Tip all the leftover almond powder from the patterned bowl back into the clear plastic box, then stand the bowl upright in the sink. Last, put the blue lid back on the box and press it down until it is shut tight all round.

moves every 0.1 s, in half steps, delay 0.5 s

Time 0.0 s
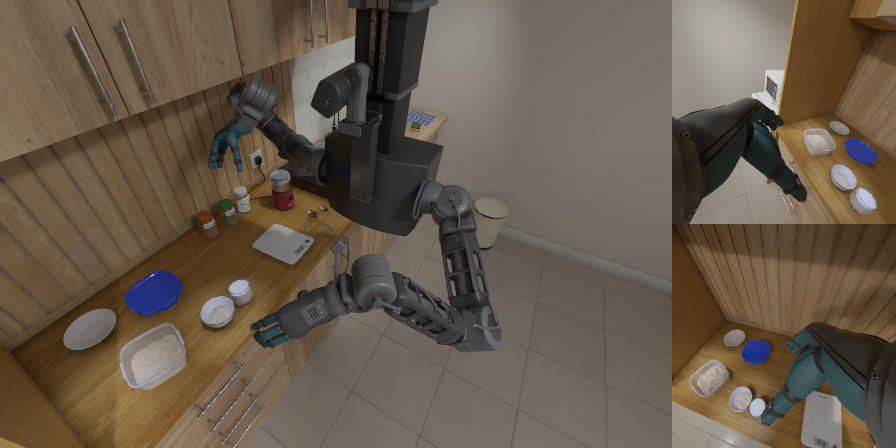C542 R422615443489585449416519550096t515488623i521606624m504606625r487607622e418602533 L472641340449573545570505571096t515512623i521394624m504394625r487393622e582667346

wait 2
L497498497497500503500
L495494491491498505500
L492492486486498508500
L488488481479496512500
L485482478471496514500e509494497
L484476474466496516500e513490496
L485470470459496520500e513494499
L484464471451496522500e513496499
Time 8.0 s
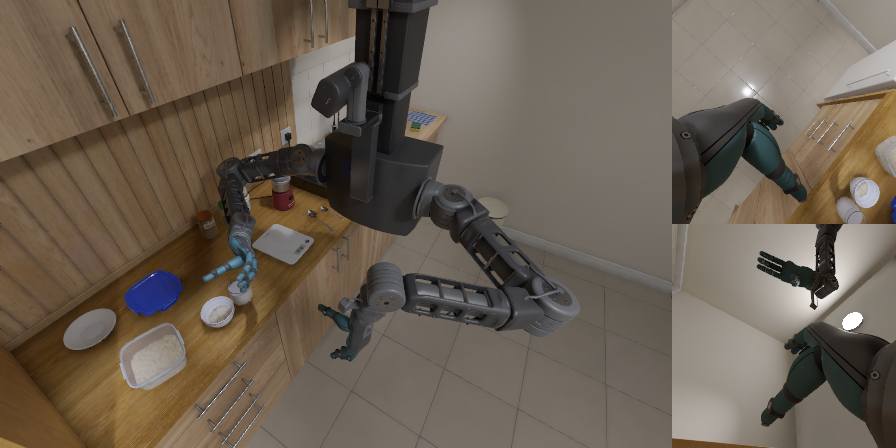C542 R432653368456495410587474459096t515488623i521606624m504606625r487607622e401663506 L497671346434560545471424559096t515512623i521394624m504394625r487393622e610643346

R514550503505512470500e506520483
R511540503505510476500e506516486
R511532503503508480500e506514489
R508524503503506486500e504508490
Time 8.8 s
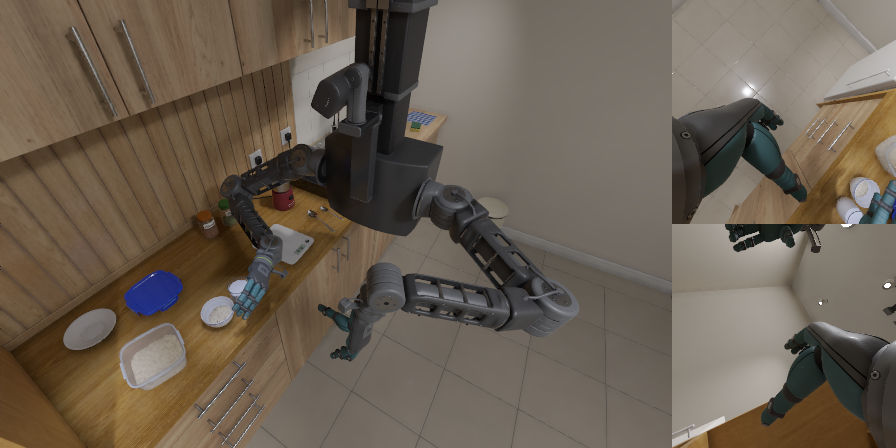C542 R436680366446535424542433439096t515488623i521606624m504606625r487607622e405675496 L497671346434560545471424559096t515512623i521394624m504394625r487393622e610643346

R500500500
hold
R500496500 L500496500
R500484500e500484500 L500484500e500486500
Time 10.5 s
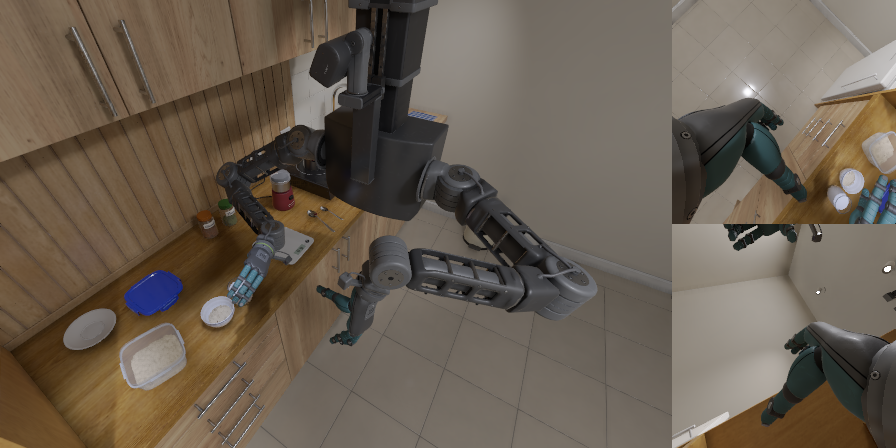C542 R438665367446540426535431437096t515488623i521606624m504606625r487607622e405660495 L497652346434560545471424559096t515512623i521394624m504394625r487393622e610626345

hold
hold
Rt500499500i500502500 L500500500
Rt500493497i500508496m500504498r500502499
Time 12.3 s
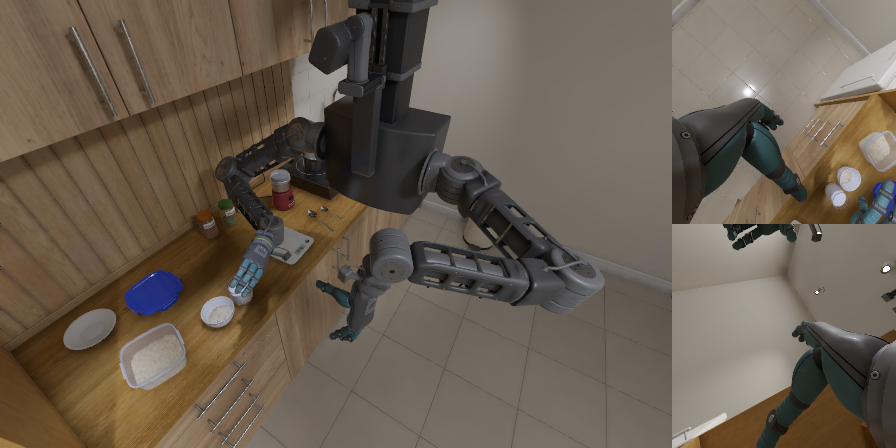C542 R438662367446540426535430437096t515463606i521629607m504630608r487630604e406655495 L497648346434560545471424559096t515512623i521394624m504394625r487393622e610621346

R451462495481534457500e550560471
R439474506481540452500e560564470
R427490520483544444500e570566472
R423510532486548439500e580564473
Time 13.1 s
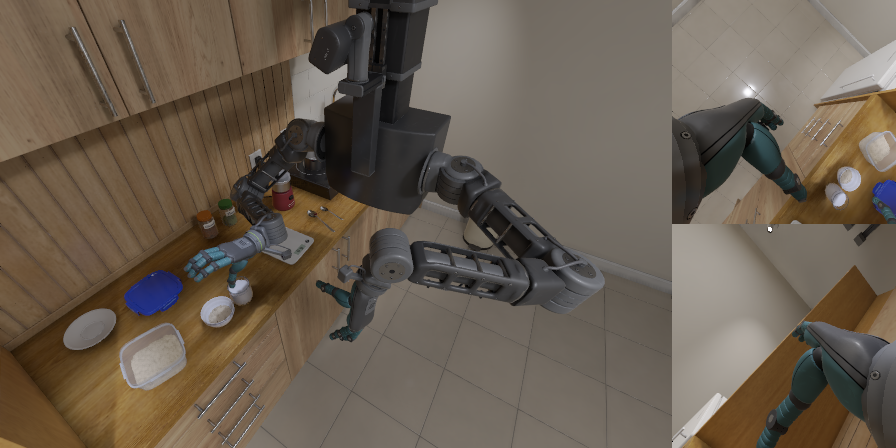C542 R425649364442551437480415451096t515463606i521629607m504630608r487631604e419672485 L497648346434560545471424559096t515512623i521394624m504394625r487393622e610621346

R463594577503546439500e588530490
R481594576503542445500e579522493
R493588571504536452500e569518494
R502576559505530459500e557512496
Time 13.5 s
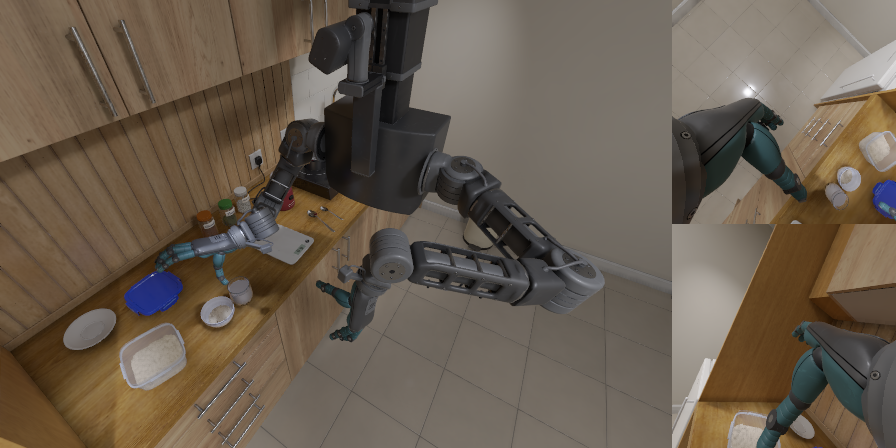C542 R408656374451572451428435475096t515463606i521629607m504630608r487631604e437685481 L497648346434560545471424559096t515512623i521394624m504394625r487393622e610621346

R506558547506522469500e543506495
R506538533505514479500
R504520518502508490500
hold
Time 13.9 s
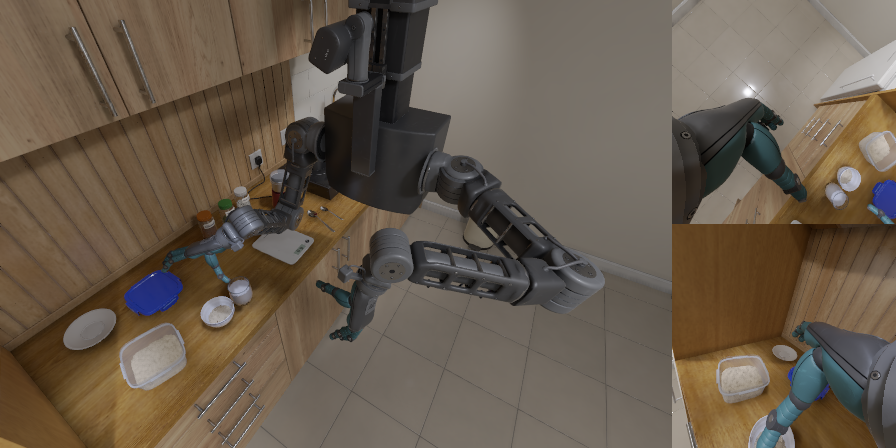C542 R401677391475590465403475504096t515463606i521629607m504630608r487631604e456692480 L497648346434560545471424559096t515512623i521394624m504394625r487393622e610621346

hold
hold
R500512497t500506506i500491508m500491508r500491508e486500511
R499528496t500511509i500492507m500493507r500493507e473498526
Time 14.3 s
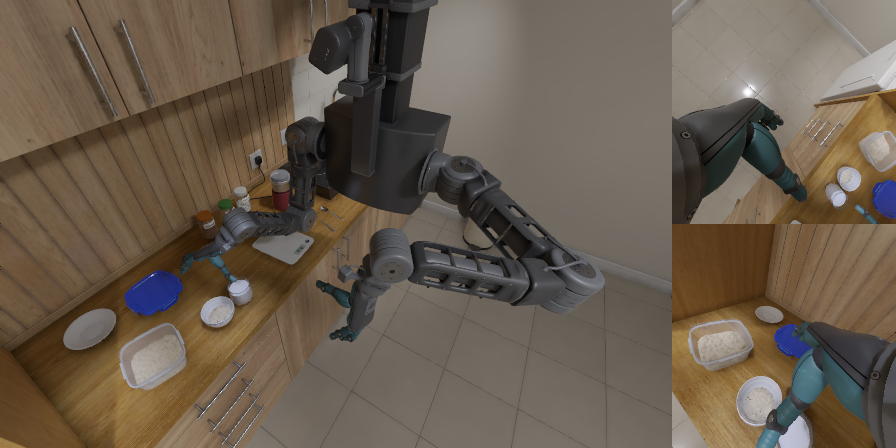C542 R402690402493595471402499521096t515463606i521629607m504630608r487631604e466694479 L497648346434560545471424559096t515512623i521394624m504394625r487393622e610621346

R496548493t500508506i500497502m500498501r500495505e465496539
R496564490501500499500t500500499i500496503m500496503r500496503e461492543
R497570489t500500499i500496504m500495504r500495504e467492538
R497570489500500500500i500496503m500496503e488496525
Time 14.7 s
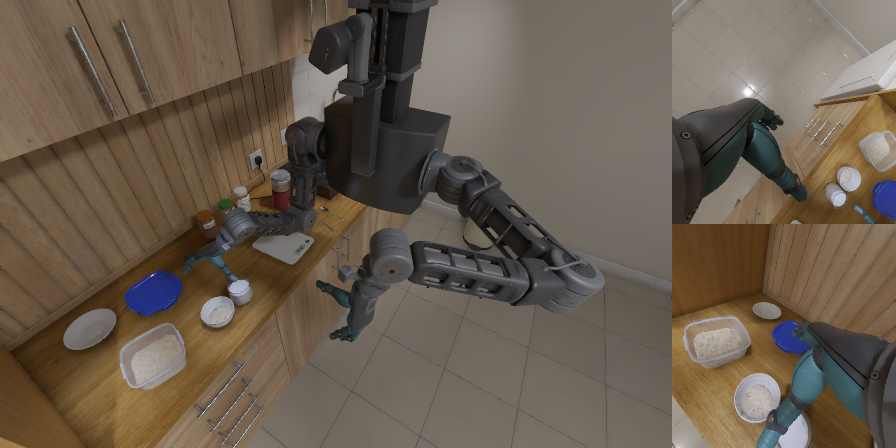C542 R402691402493595471402500522096t515464607i521629607m504630608r487630604e467694479 L497648346434560545471424559096t515512623i521394624m504394625r487393622e610621346

R496570490t500502502i500497502m500497503e504502513
R497566489e508502506
R497556489t500501501
R497548491t500502501m500499500
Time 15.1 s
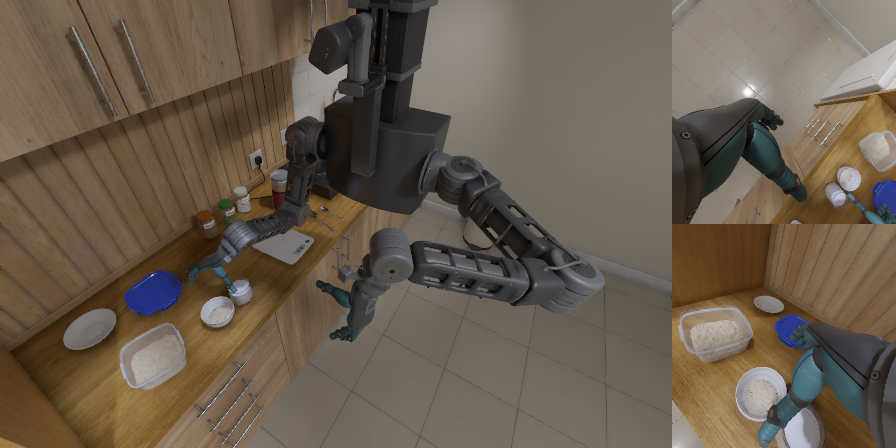C542 R402703400494596472403500522096t515471612i521622614m504623614r487622612e459693487 L497648346434560545471424559096t515512623i521394624m504394625r487393622e610621346

R497542491t500503502i500499501m500499500
R499536493t500512506i500492504m500495501
R499526493t500501501i501500500m500501500
R499518496i500502499m500501500
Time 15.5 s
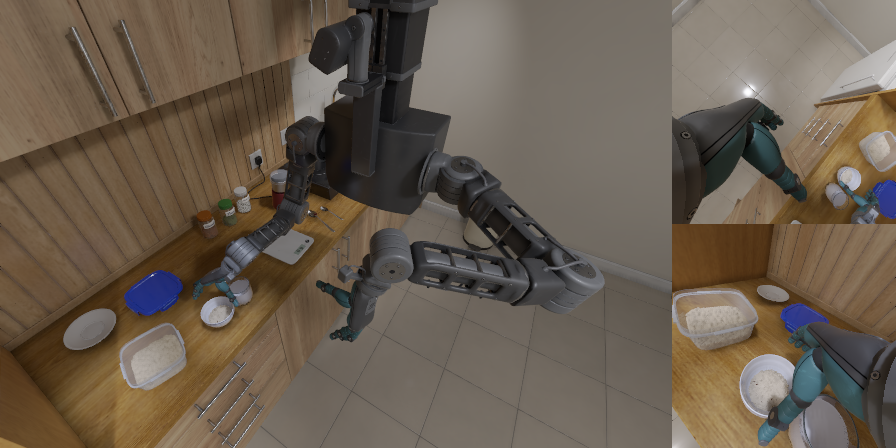C542 R401717398494596472403500522096t515473614i521618617m504619618r487619615e458693490 L497648346434560545471424559096t515512623i521394624m504394625r487393622e610621346

hold
R500502500t500498499
hold
hold
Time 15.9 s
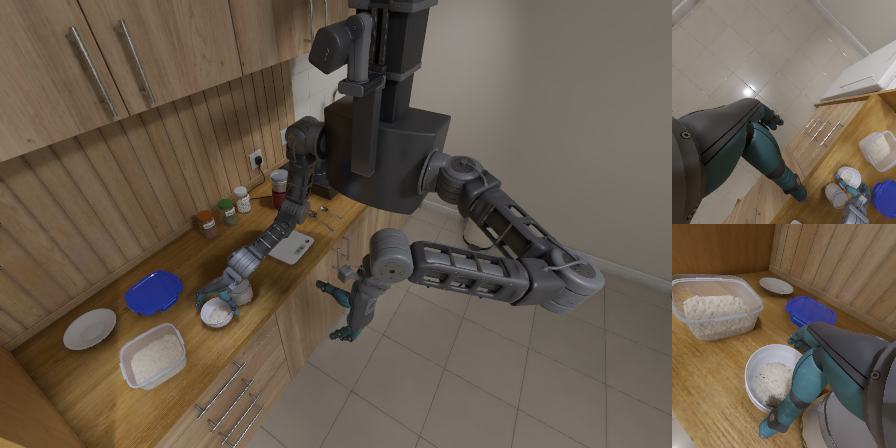C542 R400726396494596472403500522096t515479618i521614619m504616619r487619615e460693490 L497648346434560545471424559096t515512623i521394624m504394625r487393622e610621346

Rt500502502i500494504m500495504r500494504
Rt500505503m500495503
Ri500493504m500494504r500494504
Rt500504502i500493504m500494503r500494503
Rt500499499i500494503m500494503r500493503
Rt500497498i500493503m500494502r500494502
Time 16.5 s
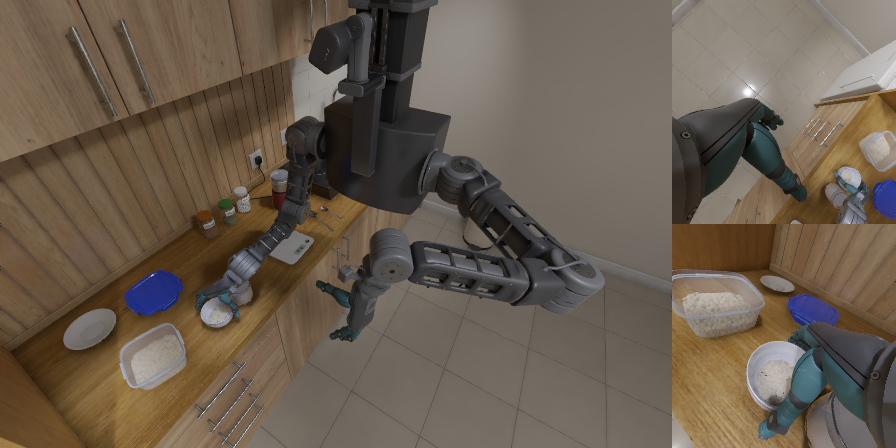C542 R400728396493596472403500522096t515476616i521618617m504618618r487619615e460693490 L497648346434560545471424559096t515512623i521394624m504394625r487393622e610621346

Ri500498500m500495501r500495501
Rm500495501r500495500
Ri500502499m500494500r500494500
Ri500502499m500494500r500494500
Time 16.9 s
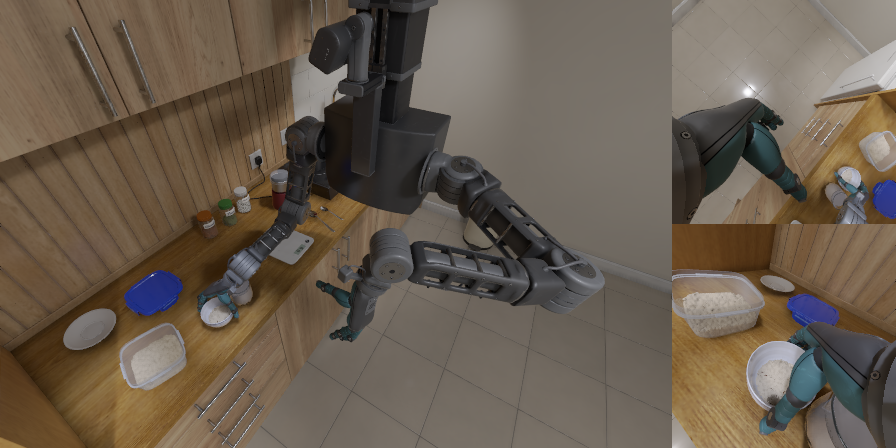C542 R400728396493596472403500522096t515480619i521610622m504611623r488612619e460693490 L497648346434560545471424559096t515512623i521394624m504394625r487393622e610621346

Ri500502499m500495500r500494500
Rm500494500r500494500
Ri500502499m500495500r500494500
Rm500495500r500494500
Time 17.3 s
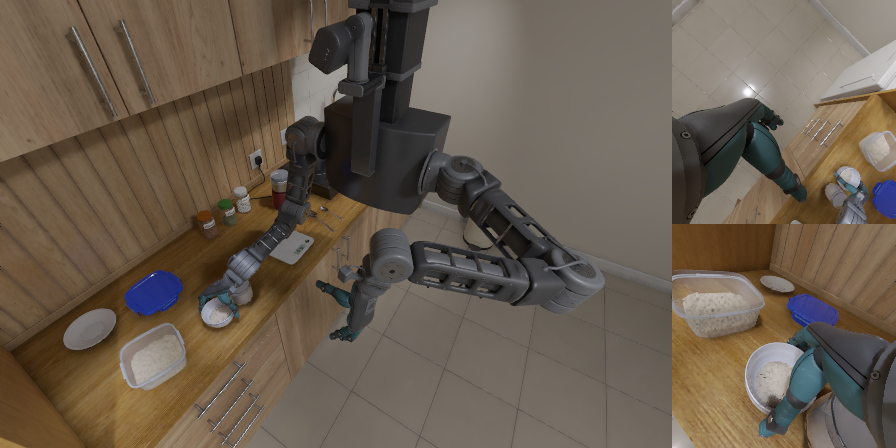C542 R400728396493596472403500522096t515477617i521606623m504604625r488604621e460693490 L497648346434560545471424559096t515512623i521394624m504394625r487393622e610621346

Rm500499500r500500501
Rt500509503i500496501m500497500r500505500
Rt500518506i500490503m500495500
Rt500524507i500487504m500492500
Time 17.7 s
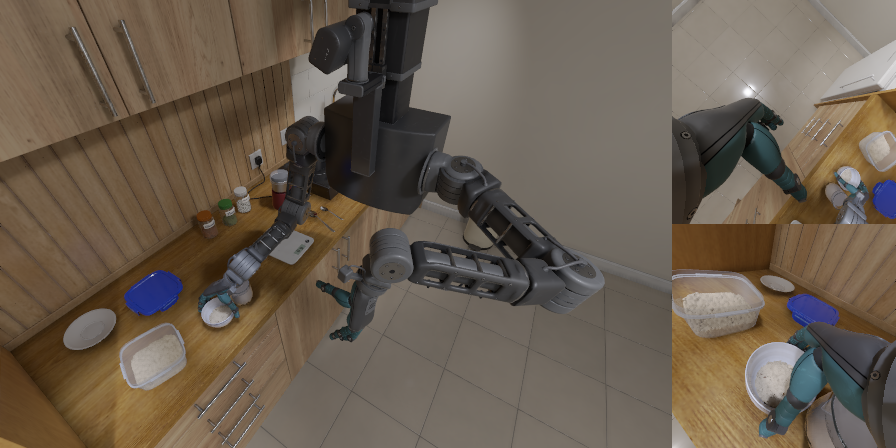C542 R400728396493596472403500522096t515477617i521609622m504597625r488596621e460693490 L497648346434560545471424559096t515512623i521394624m504394625r487393622e610621346

Rt500518505i500490503m500490500
Rt499520504i499485505m500480498r500495500
Ri499482505m501478498
R497502500501500501500t497518503i499479506
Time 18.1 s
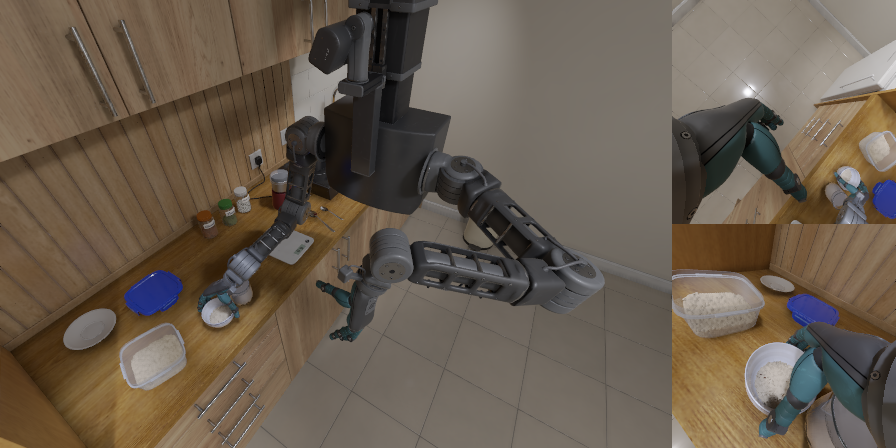C542 R400728396493596472403500522096t515478617i521609622m504595625r488594622e460693490 L497648346434560545471424559096t515512623i521394624m504394625r487393622e610621346

R500504500t496519503i499478506r500496501
R500504500
R500502500t496519503
R500496500
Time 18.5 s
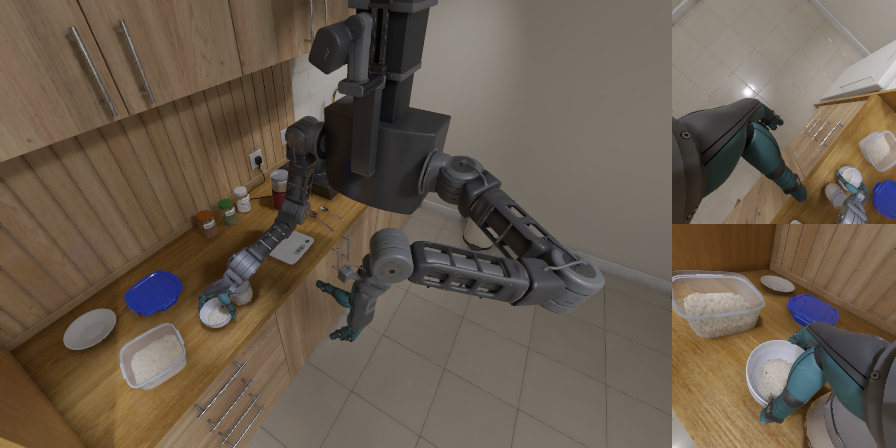C542 R401727396494596472402500522096t517489622i521608623m503599625r488596621e460693490 L497648346434560545471424559096t515512623i521394624m504394625r487393622e610621346

R499484499
R499464496t495519503i499477506r501499500
R496444493e485498487
R490430490i498479505e478496480
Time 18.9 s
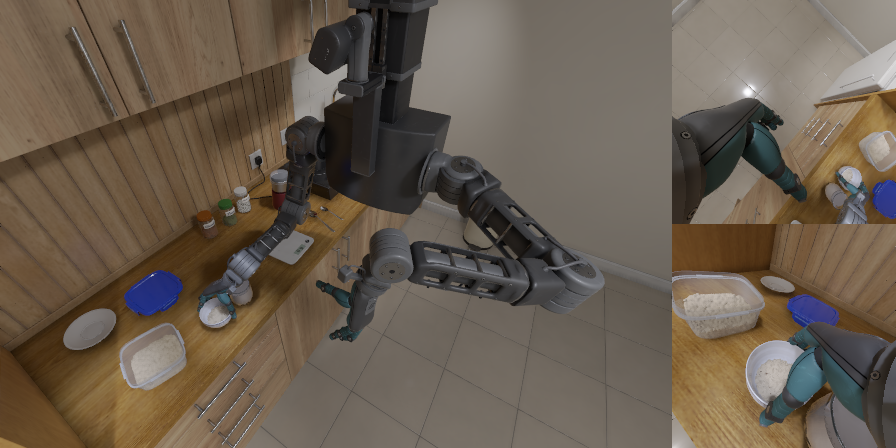C542 R400727396494596472402500522096t517486622i522610622m503598625r487593622e460693490 L497648346434560545471424559096t515512623i521394624m504394625r487393622e610621346

R485422487t497518503e475494471
R479424481501496501500
R475434477504490502500i498480505r500498500
R469454477506480503500
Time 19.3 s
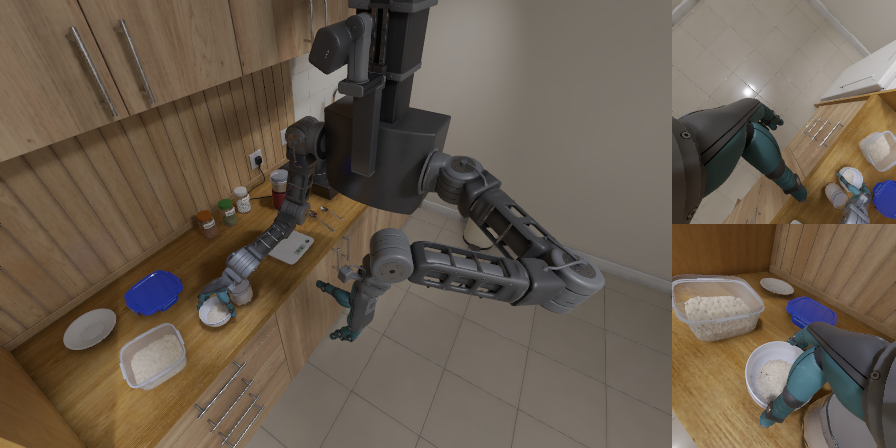C542 R400724396493596472403500522096t516486622i522609623m503598626r487592622e460693489 L497648346434560545471424559096t515512623i521394624m504394625r487393622e610621346

R464474477506472503500t497517503i498478505
R464488477507468504500
R464494477508466506500i497478505r501498500
R465496478508464506500
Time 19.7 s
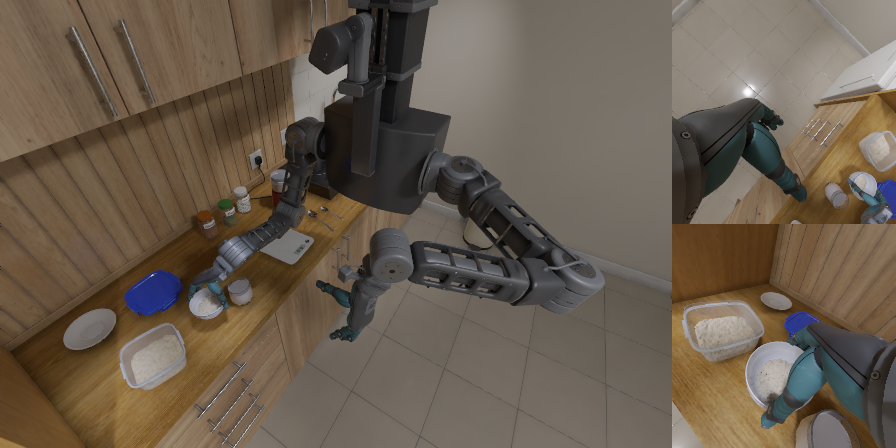C542 R397708393493596472402499521096t515486622i522607624m503598626r488593622e454692483 L497648346434560545471424559096t515512623i521394624m504394625r487393622e610621346

R464498479510464504500
R464498477508464506500
R464498477508464506500
R465496478508464506500e456474501
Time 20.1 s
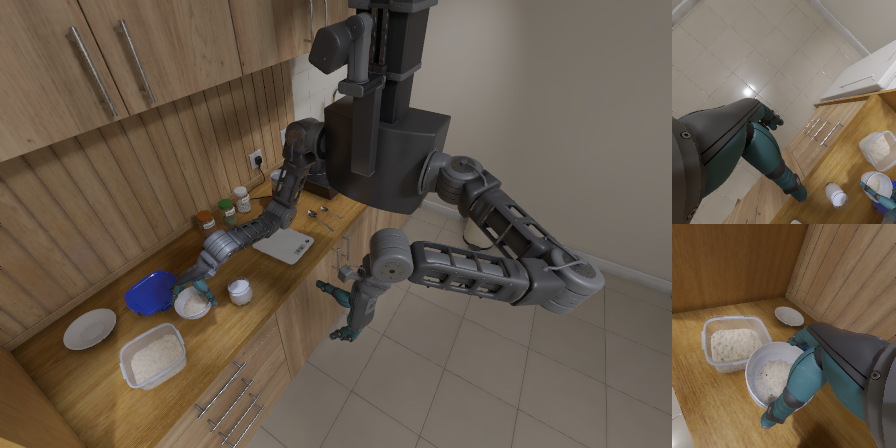C542 R390701388496597476400496502096t514485622i522607624m503597626r487592622e446689479 L497648346434560545471424559096t515512623i521394624m504394625r487393622e610621346

R465496478507464504500
R464496477507466504500t498518503m502479498r500497500
R465498475508466506500
R465496478508464506500
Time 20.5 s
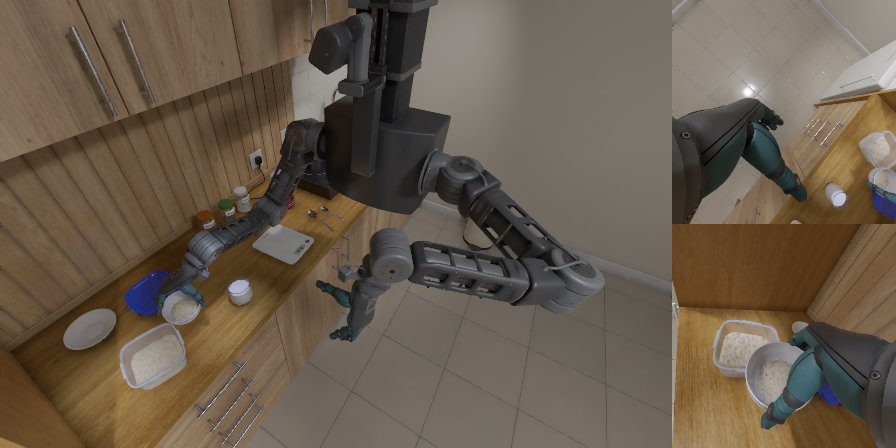C542 R383701383498598482403493475096t514485622i521606624m503597626r488592622e437685479 L497648346434560545471424559096t515512623i521394624m504394625r487393622e610621346

R464496479510464504500t498517503r501499500
R465496478510464504500
R465496475508464506500
R464498477508464506500
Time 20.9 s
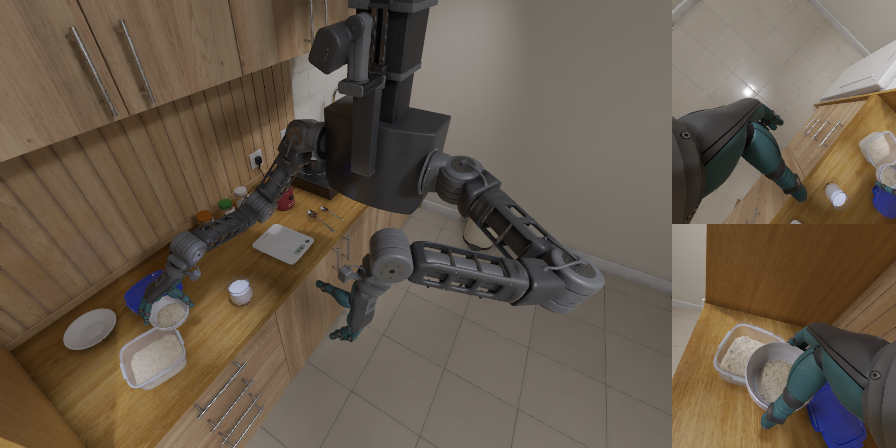C542 R375701378498599488414492449096t514485622i521606624m503597626r487592622e429680478 L497648346434560545471424559096t515512623i521394624m504394625r487393622e610621346

R465498478508466506500
R465496478508466506500
R465496478508464506500
R464496477508464506500
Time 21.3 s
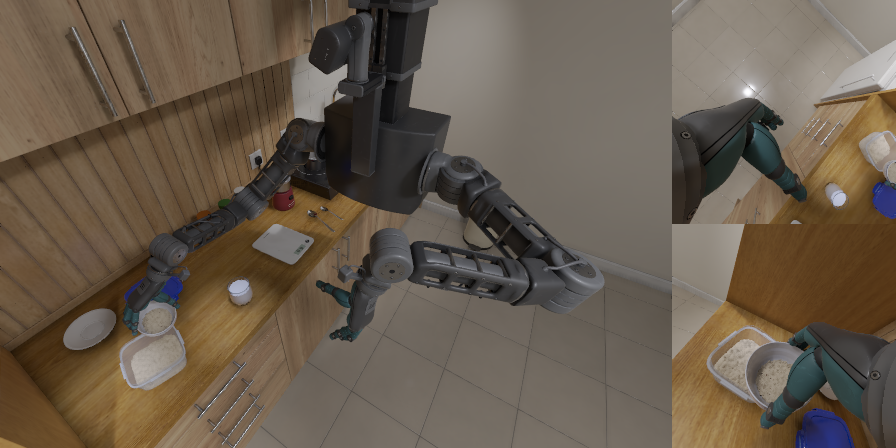C542 R367700373497600495431494428096t515485622i521606624m504597626r487592622e421673475 L497648346434560545471424559096t515512623i521394624m504394625r487393622e610621346

R467496477510464504500
R468498478510466504500
R469498480507470504500
R478498485504478504500
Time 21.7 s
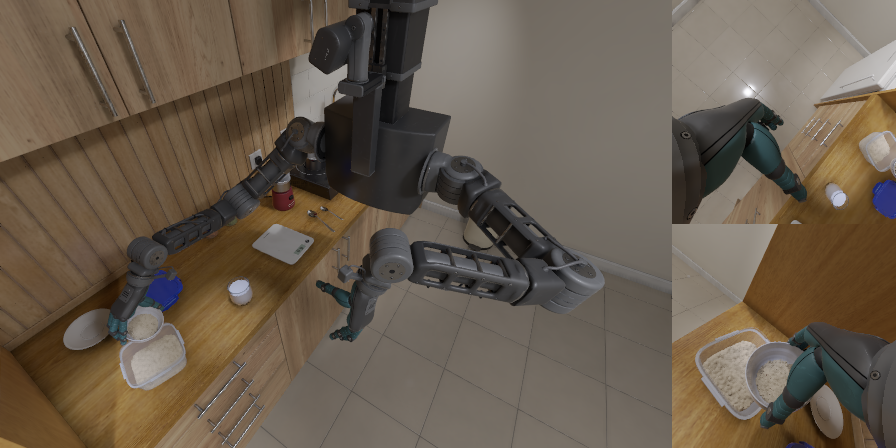C542 R359700368493600501453497412096t515485622i521606624m504597626r488592622e416666468 L497648346434560545471424559096t515512623i521394624m504394625r487393622e610621346

R486496491503486503500
R494498497501492501500
hold
R500500500
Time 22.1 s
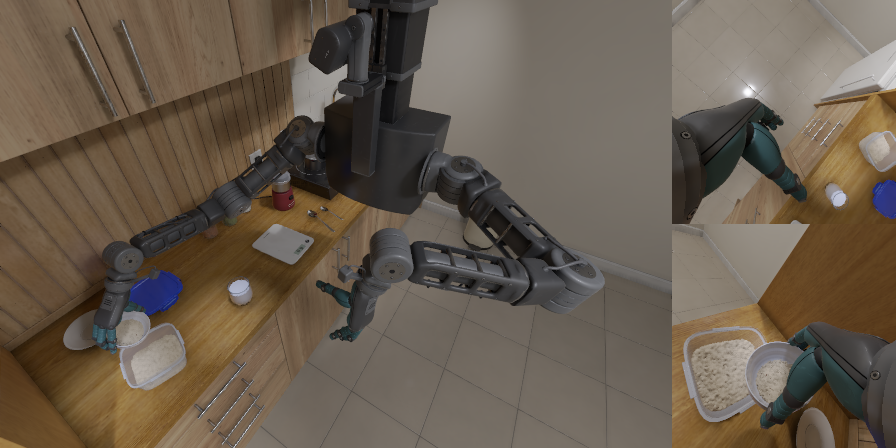C542 R352699364489599505478503402096t515485622i521606624m504597626r488592622e413656457 L497648346434560545471424559096t515512623i521394624m504394625r487393622e610621346

hold
Rt498518503i497478505m502480499
R500498500501500501500
R500498500503500506500
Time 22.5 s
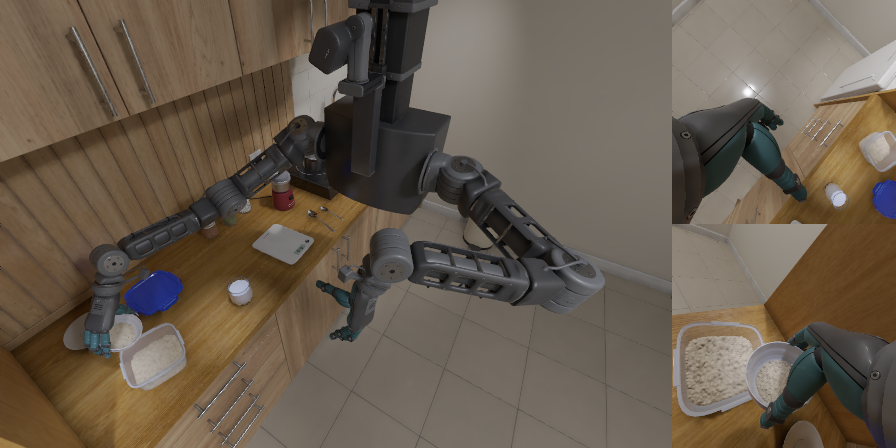C542 R348699361487599506490505401096t515485622i521606624m504597626r488592622e412650451 L497648346434560545471424559096t515512623i521394624m504394625r487393622e610621346

R500498497503500511500
R502498496504500518500
R503496494507500527500
R503496494506500533500
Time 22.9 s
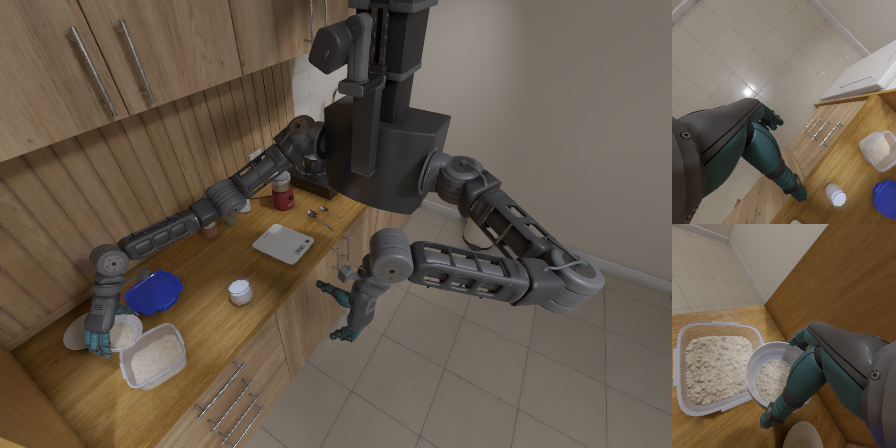C542 R348699361487599506491505401096t515485622i521607624m504597626r488592622e412650451 L497648346434560545471424559096t515512623i521394624m504394625r487393622e610621346

R504498493506500535500
R507498493506500535500
R511498495506500533500
R513498496506500530500
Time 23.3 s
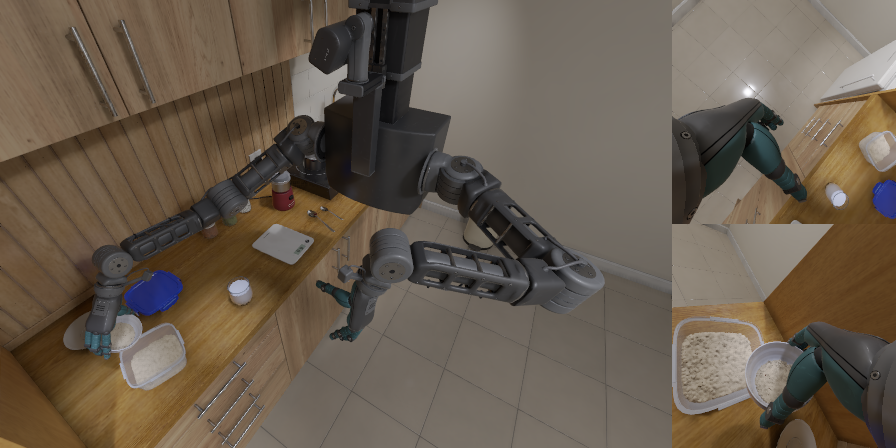C542 R348699361478597508490506401096t516485622i521608623m504597626r488592622e413652452 L497648346434560545471424559096t515512623i521394624m504394625r487393622e610621346

R513498496506500530500t496519503m502481498
R514498497505498531500
R514500497506498530500
R514502497506500530500
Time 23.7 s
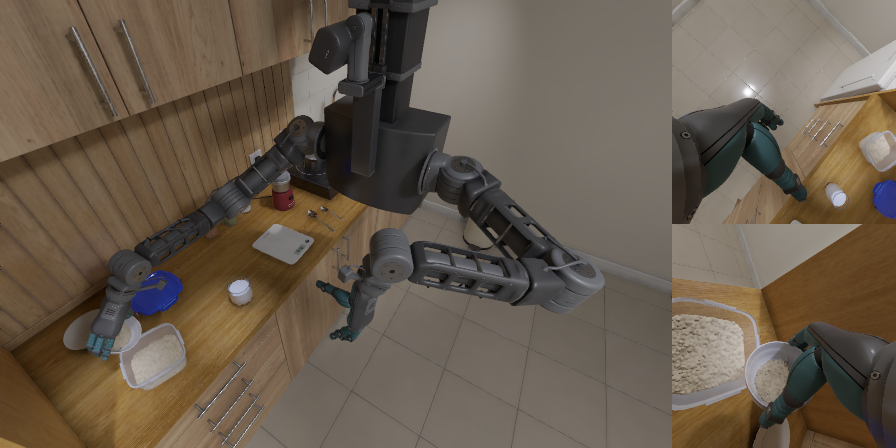C542 R348698360454588513488508401096t516485622i521608623m504597626r488592622e413657457 L497648346434560545471424559096t515512623i521394624m504394625r487393622e610621346

R514500495507500527500
R514500497505500523500
R511500497504500521500
R511502497504500521500
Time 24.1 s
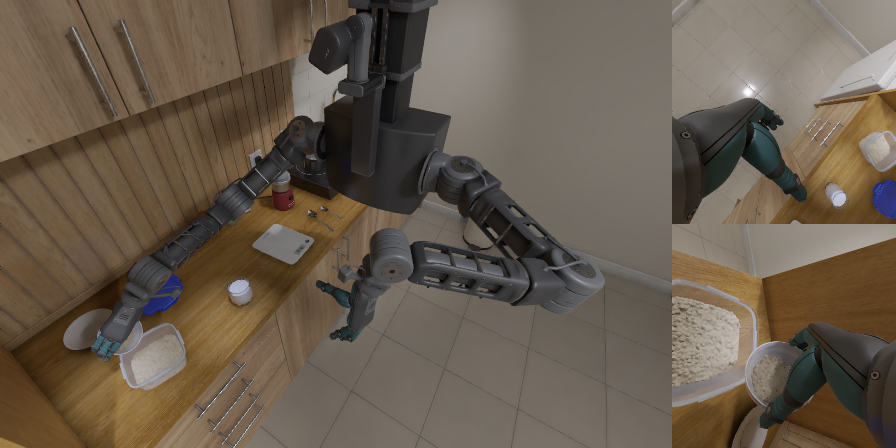C542 R350697359435575516487509401096t516485622i521608623m504597626r488592622e415661459 L497648346434560545471424559096t515512623i521394624m504394625r487393622e610621346

R511502497505500520500
R511502497505500520500
R510502496504500521500
R511502497504500518500
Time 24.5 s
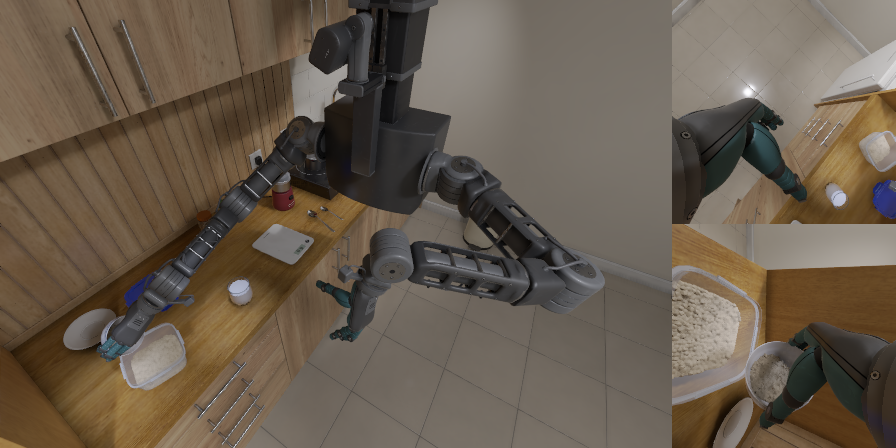C542 R353697359422559519485511402096t516485622i521608623m504597626r488592622e417664460 L497648346434560545471424559096t515512623i521394624m504394625r487393622e610621346

R510502499504500518500
R507502499504500518500
R510504499504500518500
R511502497502500517500
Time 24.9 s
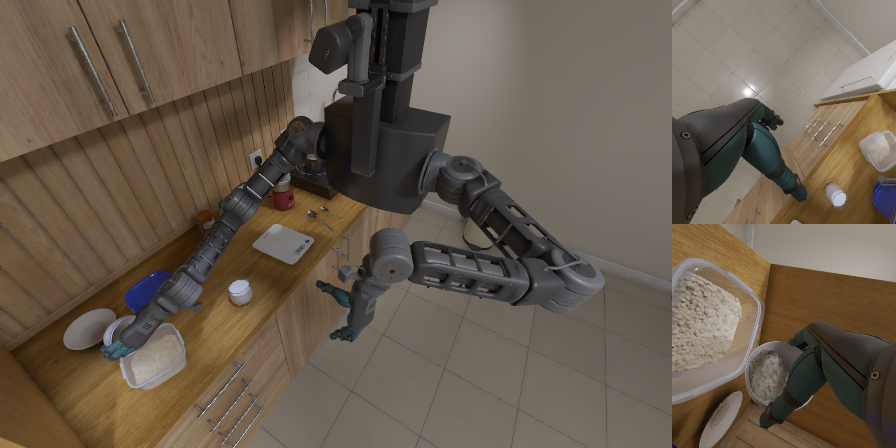C542 R355697358413546520483511402096t516485622i521608623m504597626r488592622e419666460 L497648346434560545471424559096t515512623i521394624m504394625r487393622e610621346

R511502497502500517500
R509502497505500517500
R509502497505500517500t495519503i499477505
R509502497504500518500
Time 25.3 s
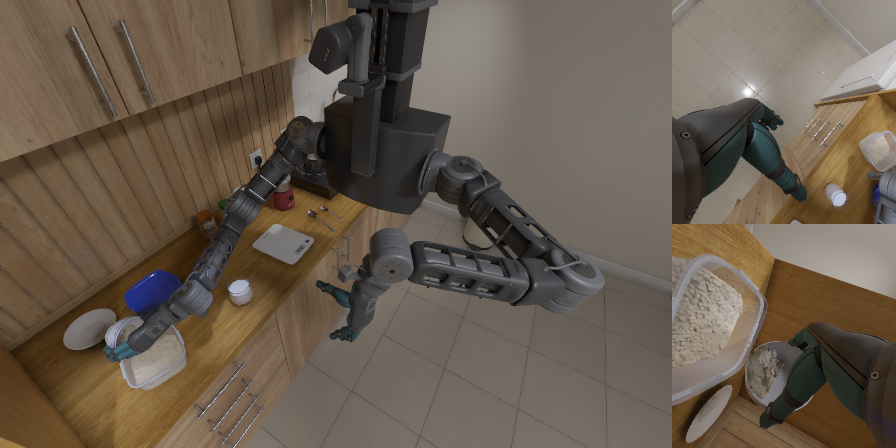C542 R357697358408532521481511402096t516485622i521608623m504597626r488592622e421667459 L497648346434560545471424559096t515512623i521394624m504394625r487393622e610621346

R510502499504500518500
R510502499502500517500
R509502497502500517500
R509502497504500518500
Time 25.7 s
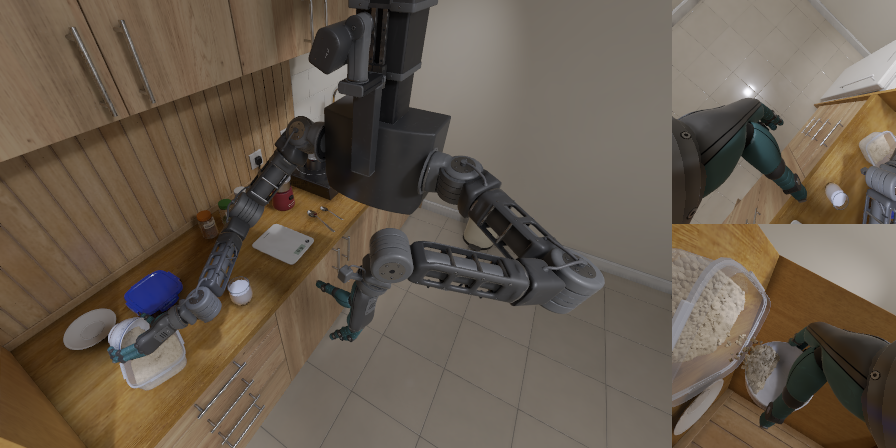C542 R359697358404520522480511403096t516485622i521608623m504597626r488592622e423669458 L497648346434560545471424559096t515512623i521394624m504394625r487393622e610621346

R510502499504500518500
R511502497504500518500
R511502497504500518500
R509502497504500518500
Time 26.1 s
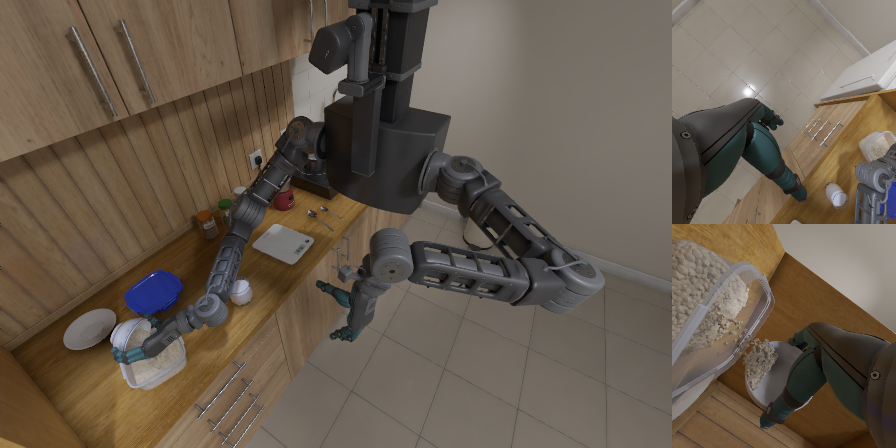C542 R361697357403506522478511403096t516485622i522606624m505597626r488592622e424670457 L497648346434560545471424559096t515512623i521394624m504394625r487393622e610621346

R509502497505500520500
R511502497504500521500
R511500497504500521500
R511500497505498523500
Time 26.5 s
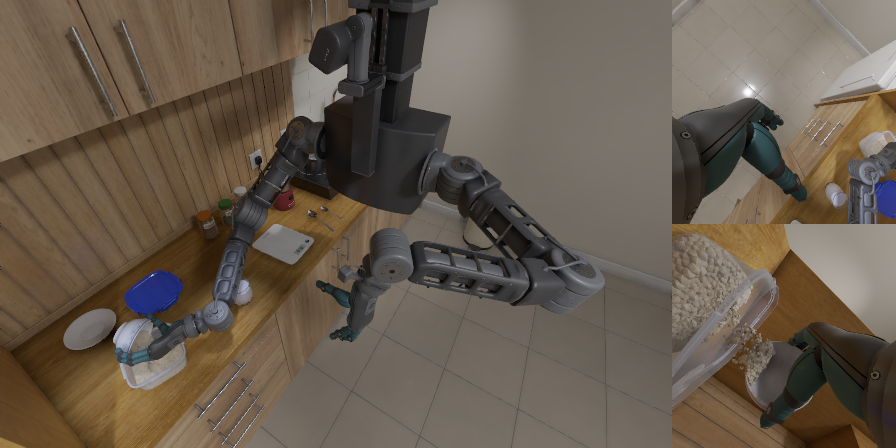C542 R363697357403492522477510403096t515485622i522606624m505597626r488592622e426670455 L497648346434560545471424559096t515512623i521394624m504394625r487393622e610621346

R509498497505500523500
R509496497507500524500
R510492496505500526500
R507494499504500524500
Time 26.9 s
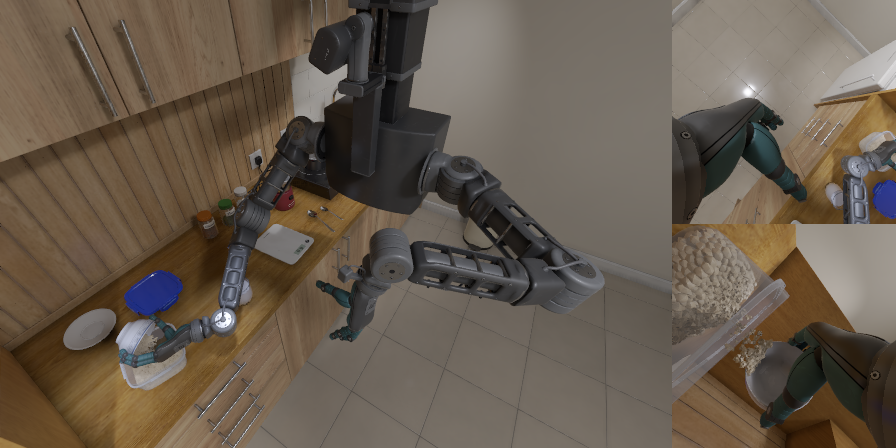C542 R366697356405477522475509404096t515485622i522606624m505597626r488592622e429671452 L497648346434560545471424559096t515512623i521394624m504394625r487393622e610621346

R507494499504500521500
R506494500504500516500
R503496500503500511500
hold
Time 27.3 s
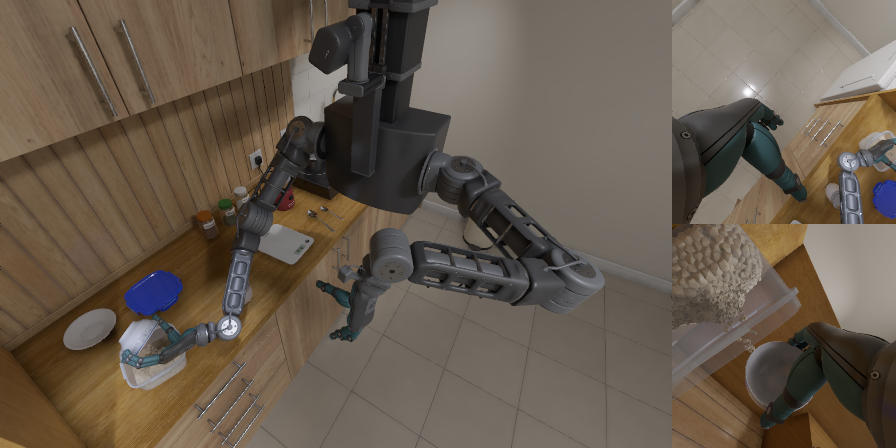C542 R368696356411460520474509404096t515485622i522606624m505597626r488592622e432670448 L497648346434560545471424559096t515512623i521394624m504394625r487393622e610621346

Rt497519503
hold
hold
R497498500500500494500
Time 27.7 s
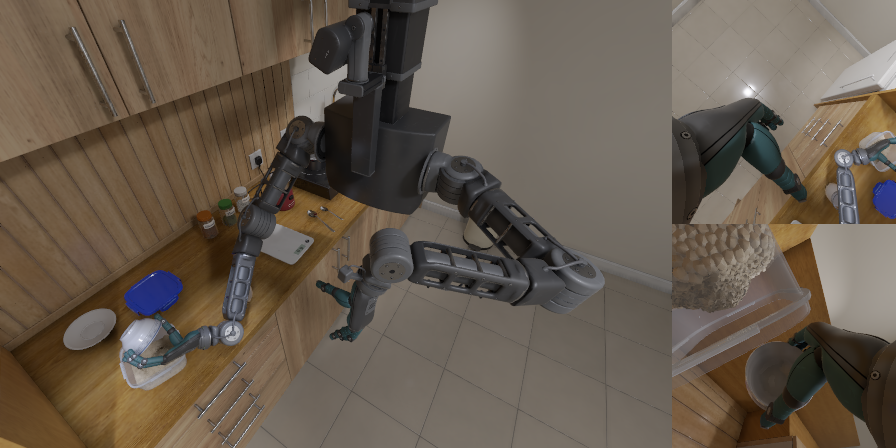C542 R370694355418446519473507404096t515485622i522606624m505597626r488592622e435670444 L497648346434560545471424559096t515512623i521394624m504394625r487393622e610621346

R496498501497500489500
R491498503495500480500
R490498501495500472500
R486496503494500467500
R484496504494500465500e473496529
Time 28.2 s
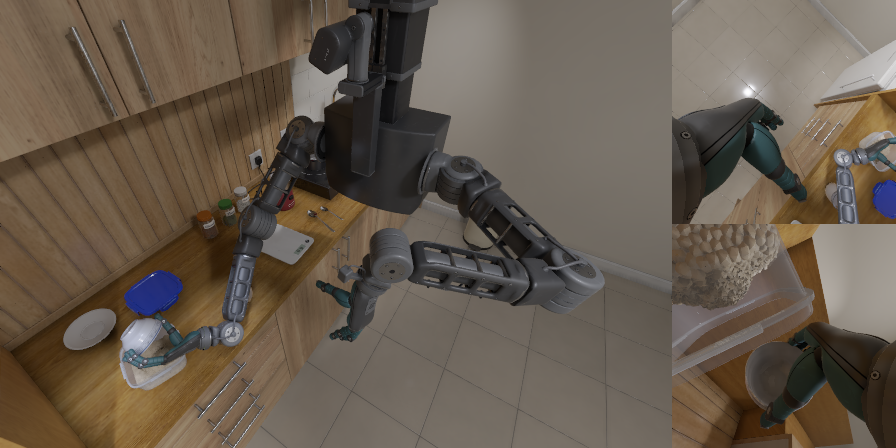C542 R370694355419444518473507404096t515485622i522606624m505597626r488592622e435670443 L497648346434560545471424559096t515512623i521394624m504394625r487393622e610621346

R484496504492500463500
R483494502492500463500
R480494502492500463500
R480494502494500465500
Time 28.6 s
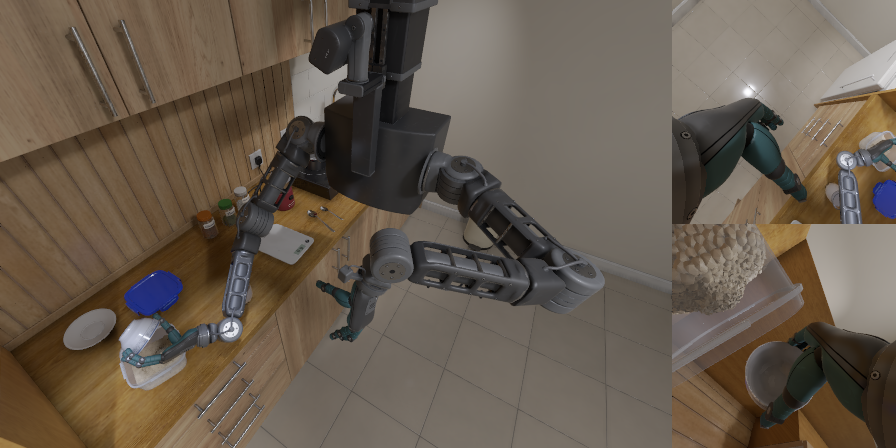C542 R369694356412457520474508404096t515485622i522606624m505597626r488592622e431670448 L497648346434560545471424559096t515512623i521394624m504394625r487393622e610621346

R479494504494500465500
R480494505491500464500
R479492504491500464500
R479492504492500463500
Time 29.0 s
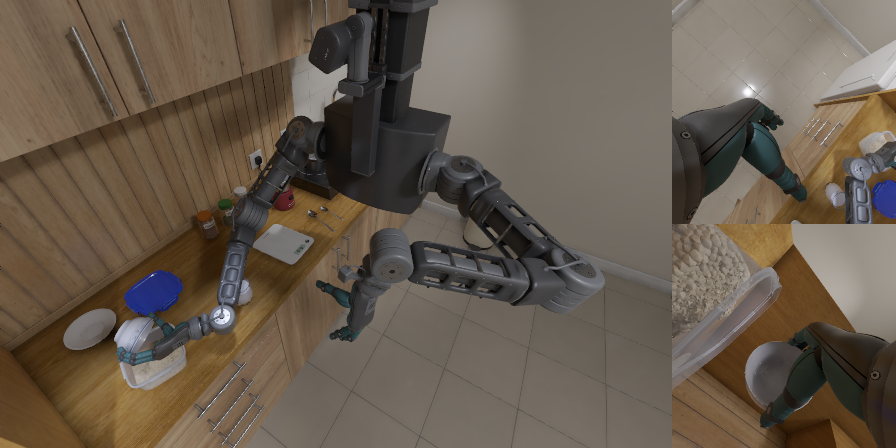C542 R365695357404484522476510403096t516485622i522606624m505597626r488592622e426670454 L497648346434560545471424559096t515512623i521394624m504394625r487393622e610621346

R479490504492502463500
R479488504492500463500
R480488502492500463500
R479488504494500465500
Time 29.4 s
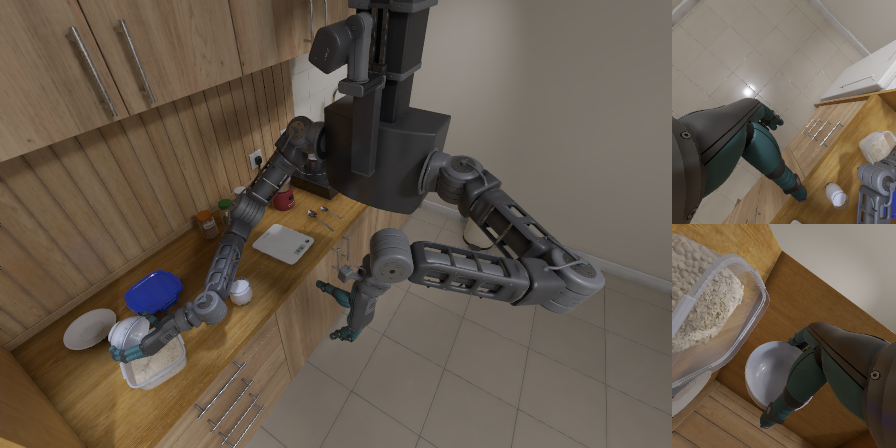C542 R360695357403512522479511403096t516485622i522606624m505597626r488592622e423669458 L497648346434560545471424559096t515512623i521394624m504394625r487393622e610621346

R480490505494500465500
R481488507492500463500
R494488511492502463500
R511486517492502463500
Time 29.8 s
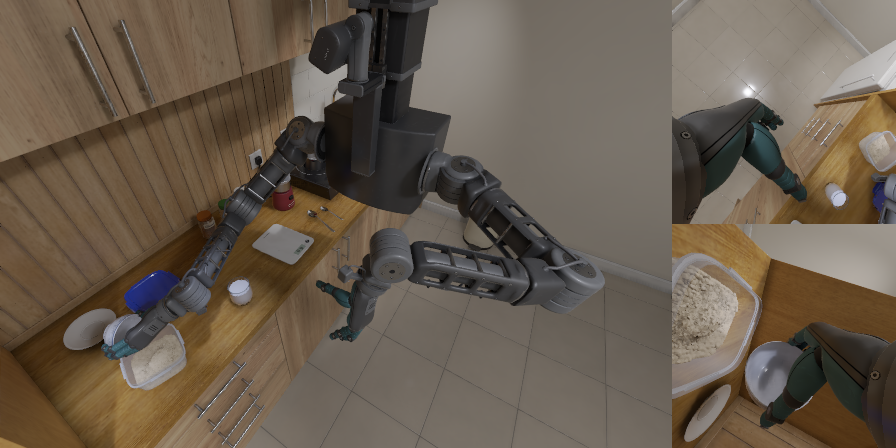C542 R356694358410539521482511402096t516485622i522606624m505597626r488592622e420666460 L497648346434560545471424559096t515512623i521394624m504394625r487393622e610621346

R538486525492500463500
R557486534492500463500e491506542
R570486541492500463500
R574484543492500463500
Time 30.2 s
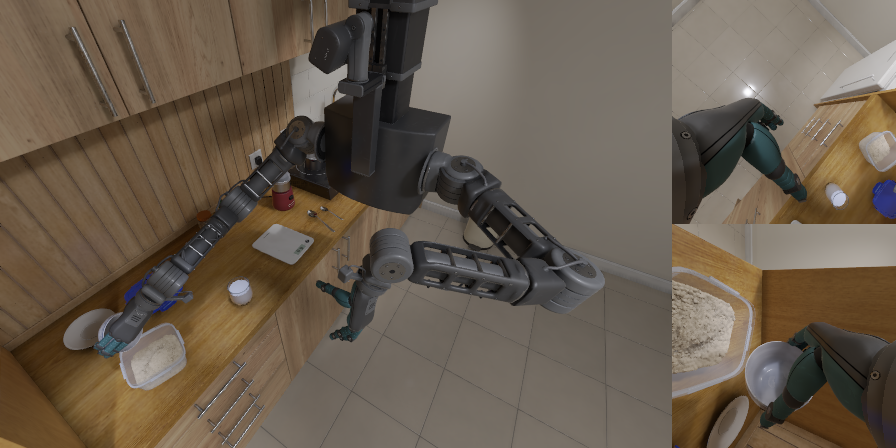C542 R353693359425563518485510402096t516485622i522606624m505597626r488592622e416663460 L497648346434560545471424559096t515512623i521394624m504394625r487393622e610621346

R576486541494502465500
R571488540492504466500
R562490535491510470500
R549492528489518477500
